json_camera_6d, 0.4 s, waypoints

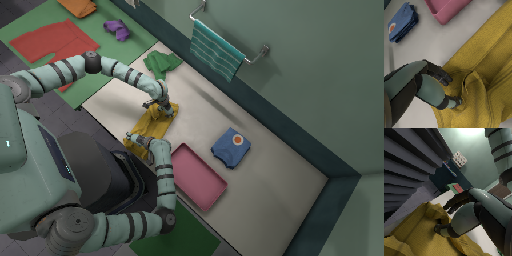R -287 62 1018, -43 10 90, -77 -56 -31, 34, tips 13 16 104, 18 63 105, 4 63 105. L -149 -80 1075, -40 12 91, -78 -57 -27, 35, tips 13 -16 105, 18 -63 105, 4 -63 105. Base. Camera 1037, 10 -31 -95
{"right": {"position": [-0.287, 0.062, 1.018], "rotation": [-0.467, 0.826, -0.317, -0.770, -0.556, -0.313], "gripper": 0.034, "thumb": [0.013, 0.016, 0.104], "index": [0.018, 0.063, 0.105], "middle": [0.004, 0.063, 0.105]}, "left": {"position": [-0.149, -0.080, 1.075], "rotation": [-0.483, 0.816, -0.316, -0.780, -0.566, -0.267], "gripper": 0.035, "thumb": [0.013, -0.016, 0.105], "index": [0.018, -0.063, 0.105], "middle": [0.004, -0.063, 0.105]}, "base": [0.000, 0.000, 0.000]}

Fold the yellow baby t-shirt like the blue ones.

{"right": {"position": [-0.251, 0.044, 0.957], "rotation": [-0.684, 0.670, -0.290, -0.698, -0.716, -0.009], "gripper": 0.035, "thumb": [0.013, 0.016, 0.105], "index": [0.018, 0.063, 0.105], "middle": [0.004, 0.063, 0.105]}, "left": {"position": [-0.137, -0.103, 1.014], "rotation": [-0.202, 0.926, -0.319, -0.947, -0.268, -0.179], "gripper": 0.035, "thumb": [0.013, -0.015, 0.105], "index": [0.017, -0.063, 0.105], "middle": [0.004, -0.063, 0.105]}, "base": [0.000, 0.000, 0.000]}
